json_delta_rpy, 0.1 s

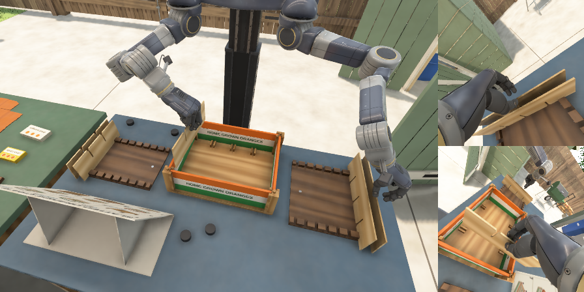R 481 -66 228, 2 3 -100, 0 100 3, 0, tips 15 39 124, 23 54 125, 5 52 125, -10 43 56, -22 42 51. L 520 552 119, 0 0 -100, -1 -100 0, 13, tips 15 -33 124, 23 -60 125, 6 -61 125, -10 -40 66, -21 -39 59. Base. Camera 1024 159 749, -67 -16 -73, -24 97 1

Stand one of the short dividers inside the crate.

{"right": {"position": {"x": -3.0, "y": 23.2, "z": -0.5}}}
